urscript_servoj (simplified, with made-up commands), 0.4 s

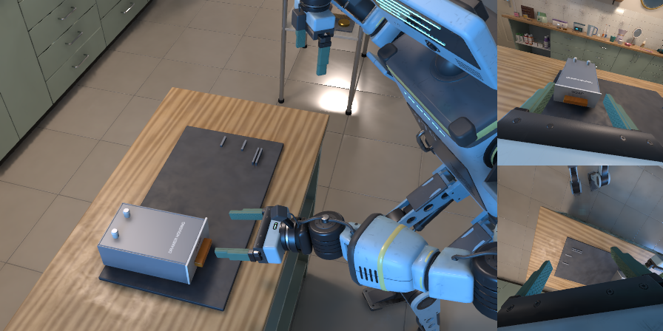R joints 161 34 -84 99 -52 110 -106, 406 -148 335, 0 0 -100, 0 100 0, 110. L joints 134 44 -113 103 5 -23 -84, 687 124 133, 81 -52 -27, -54 -84 -1, 92. Torso joints 325. Base. Camera 849 778 981, -22 -68 -70, -95 31 -1
right: servoj([2.8150, 0.5920, -1.4727, 1.7315, -0.9062, 1.9127, -1.8524])
right: rq_move(0)
left: servoj([2.3347, 0.7686, -1.9803, 1.8043, 0.0804, -0.4058, -1.4661])
left: rq_move(42)
set_torso([0.325])
set_base([0.000, 0.000, 0.0000])

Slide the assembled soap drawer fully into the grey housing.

halt
